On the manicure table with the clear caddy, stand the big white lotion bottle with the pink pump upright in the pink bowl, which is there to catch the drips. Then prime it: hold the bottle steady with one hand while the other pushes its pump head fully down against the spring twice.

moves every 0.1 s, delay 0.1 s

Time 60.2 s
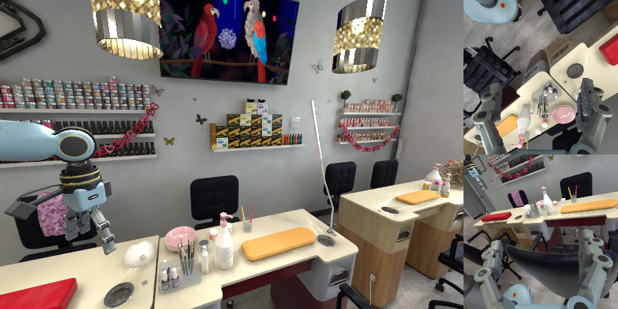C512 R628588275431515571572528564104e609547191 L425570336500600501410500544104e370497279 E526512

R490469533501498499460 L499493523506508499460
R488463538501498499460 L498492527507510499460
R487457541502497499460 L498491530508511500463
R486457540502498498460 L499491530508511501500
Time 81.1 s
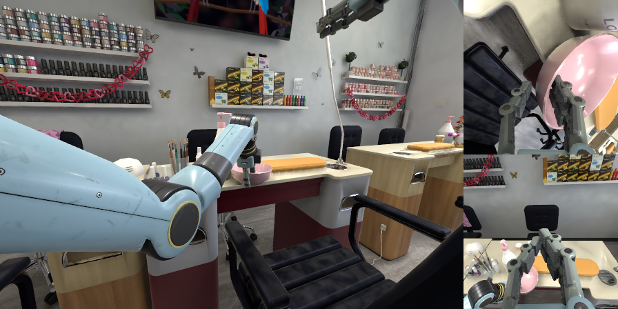C512 R566441383463517591593500537000e573485275 L519556398512587547521451585037e479533304 E526512

hold
L500497499
L498487493
L496476487500499499500
L494467484502494496500
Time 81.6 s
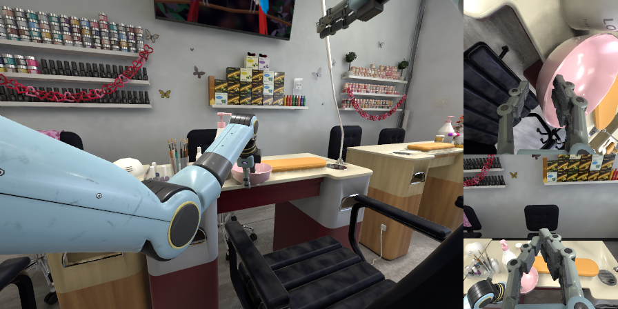C512 R566441383463517591593500537000e573485275 L519555397512587547521451585038e479533303 E526512

L493465485503487492500
L492470490505478487500
L491477496506471483540
L491481500507468481540
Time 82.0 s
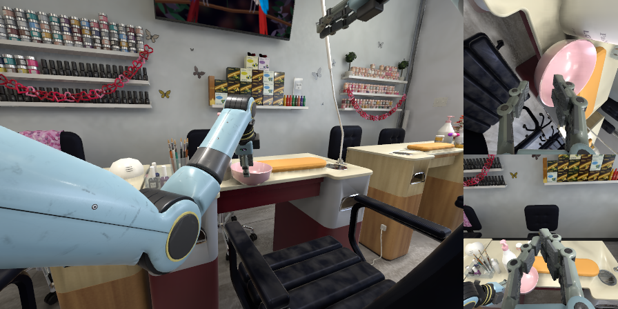C512 R566441383463517591593500537000e573485275 L516542391513584553502446584038e479536301 E526512

L490481502508468480540
L490481504508468480540
L489483506508468481540
L489484508508468481529
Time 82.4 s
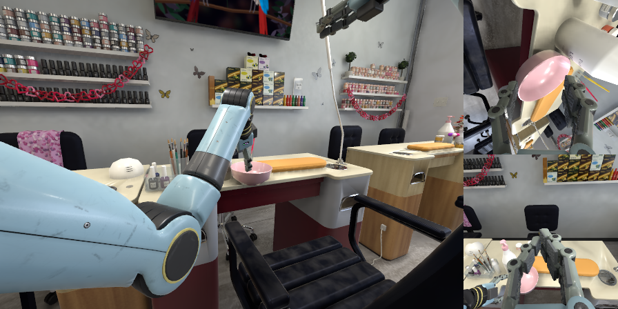C512 R566441383463517591593500537000e573485275 L513534392508574566452444568075e480539297 E526512

L488485510508468481500
L489486512508468480500
L489487514508468481500
L489489514508468481500
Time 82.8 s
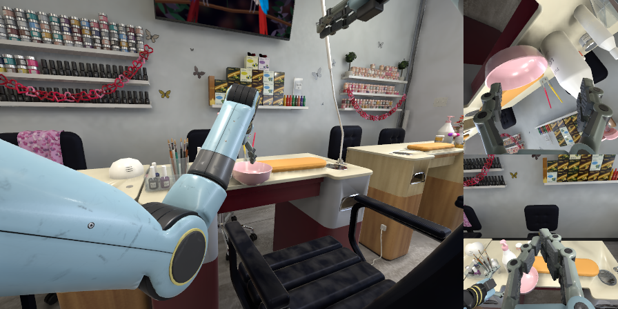C512 R566441383463517591593500537000e573485275 L508528396496566575416457533104e482538296 E526512

L488488514508468481500
L488489513508468480500
L489489513508469481500
L491491510507474484500
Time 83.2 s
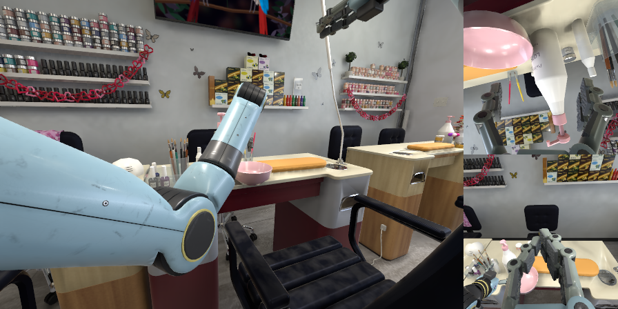C512 R566441383463517591593500537000e573485275 L503524402479561576403481488104e485533300 E526512

L493493507506480488500
L496496504503489493500
hold
hold
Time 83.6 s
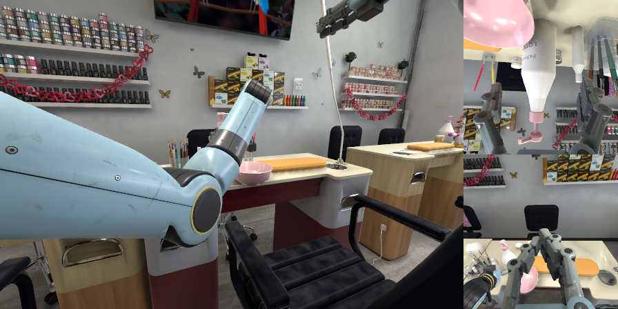C512 R566441383463517591593500537000e573485275 L501522406468560573409500460104e487528304 E526512

hold
L500499499
hold
L500500499
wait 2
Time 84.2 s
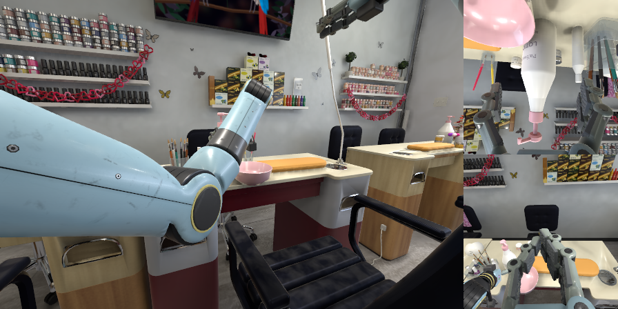C512 R566441383463517591593500537000e573485275 L501522406468561573409501460104e487528304 E526512

hold
L498506508
L496514519
L492522530
L489526535501500500500
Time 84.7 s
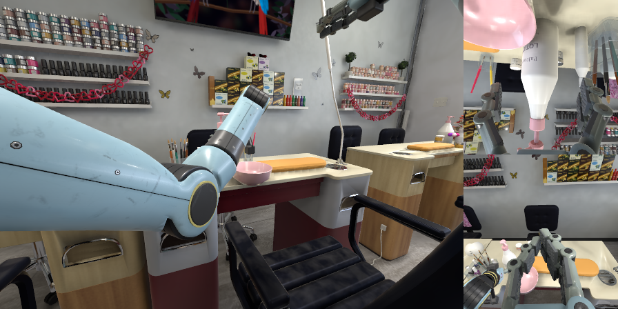C512 R566441383463517591593500537000e573485275 L500526410468561573409500459104e485527305 E526512

L487526534
L487524530
L490518523
L493512516
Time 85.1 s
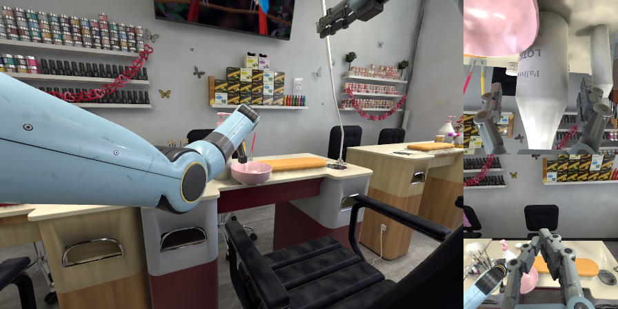C512 R566441383463517591593500537000e573485275 L495536423467560573409500459104e480522311 E526512

L496507509
L498503505
hold
hold
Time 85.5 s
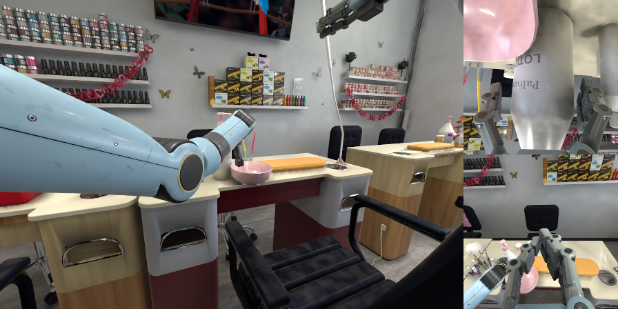C512 R566441383463517591593500537000e573485275 L493539427468560573409501459104e479519314 E526512

hold
L499500500500500500460
L499500500500500500460
L500499500500500500460
L500499499
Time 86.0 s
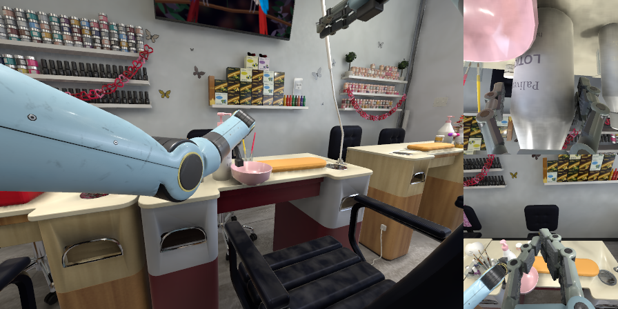C512 R566441383463517591593500537000e573485275 L493539427468560573409501459093e479518314 E526512

hold
hold
hold
hold
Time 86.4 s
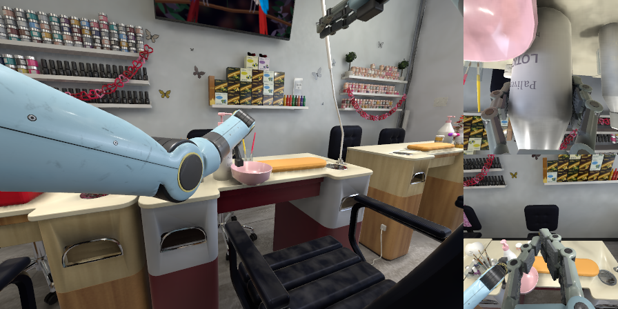C512 R566441383463517591593500537000e573485275 L493539427468560573409501459082e479519314 E526512

L500490499
L499479499500501500500
L499465500500507500500
L499458500501513500500
L501456499501517500500
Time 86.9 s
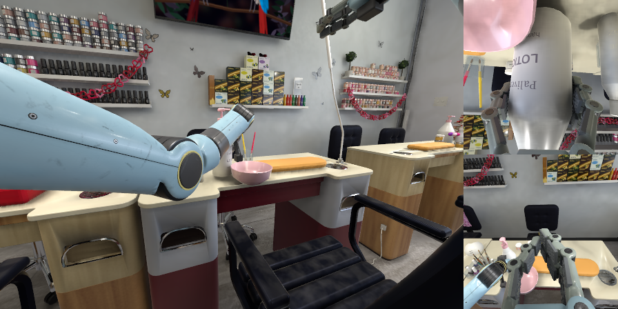C512 R566441383463517591593500537000e573485275 L493533427470561574407500462082e478518314 E526512

L505460498501518500500
L515467495501519500500
L525477492501519500500
L532486489501519500500
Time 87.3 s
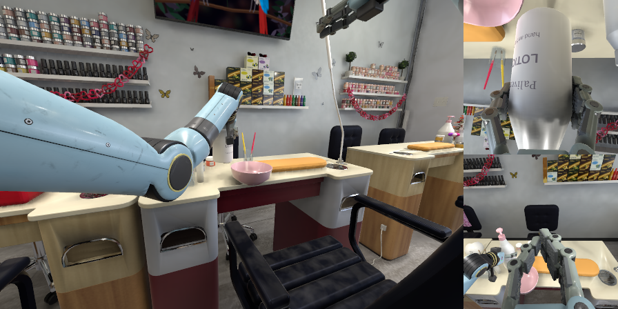C512 R566441383463517591593500537000e573485275 L495519427489561579401500486082e474519315 E526512

L536493488501519500500
L537497487501519500500
L537498487500519500500
L536501487500520500500
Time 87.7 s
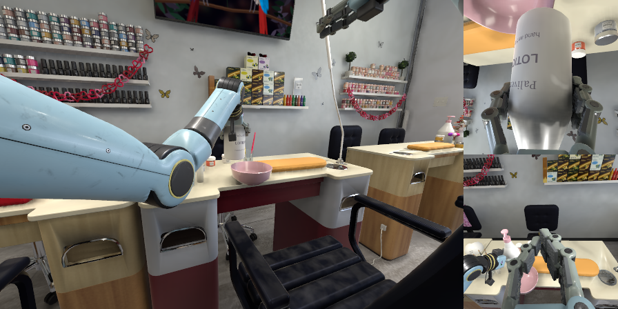C512 R566441383463517591593500537000e573485275 L507516423507560580400500509082e475521314 E526512

L534506488500520499500
L528516489501519499500
L521523491501518499500
L512525494500515500500
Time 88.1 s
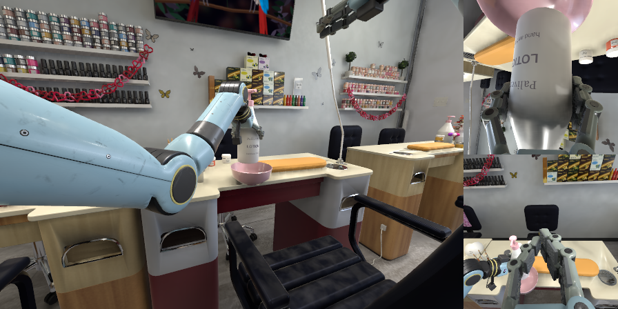C512 R566441383463517591593500537000e573485275 L522520418530560574407500538082e476523312 E526512

L505521497500510500500
L501511498500505500500
L500503498
hold
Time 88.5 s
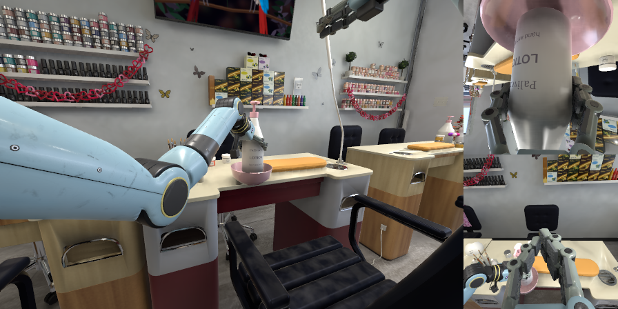C512 R566441383463517591593500537000e573485275 L526529417541560569414500551082e473527311 E526512

hold
hold
L497505498
L496512497
L495516497
